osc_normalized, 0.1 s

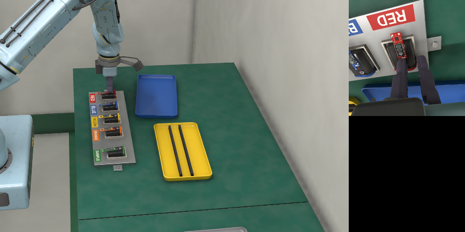R 415 378 42, 0 0 -100, 0 100 0, 14. Camera 320 -1234 960, 16 83 -53, 99 -16 4

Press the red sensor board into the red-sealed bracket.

[-0.003, -0.001, -0.019, 0.000, 0.000, 0.000, 0.60]
